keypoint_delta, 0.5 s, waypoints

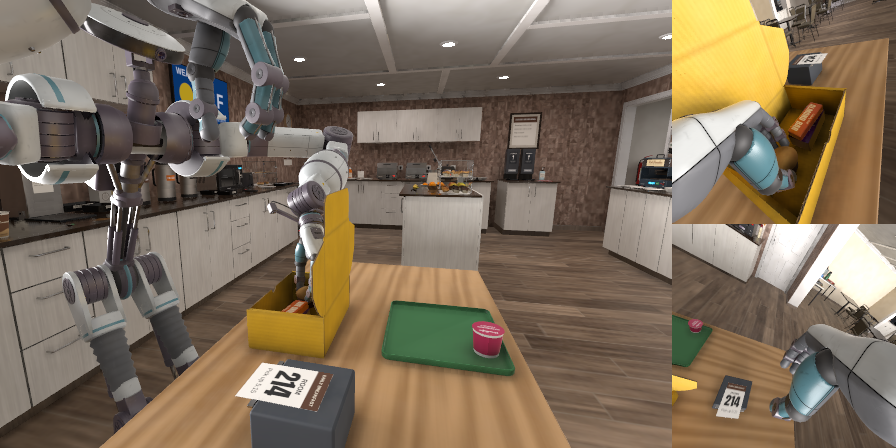R -115 -42 389, 0 100 0, 86 0 -51, 57, tips 21 19 153, 30 97 155, 6 97 154. L -74 318 786, -19 98 -11, -56 -2 83, 41, tips 21 -26 153, 30 -87 154, 6 -89 155. Base. Camera 379, 0 19 98, 100 0 0

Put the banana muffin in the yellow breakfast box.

R500500500496500502504500498t500500500i500499500m500500500 L499518499498500504503500497t500501500i500499500m500499500 B500500500
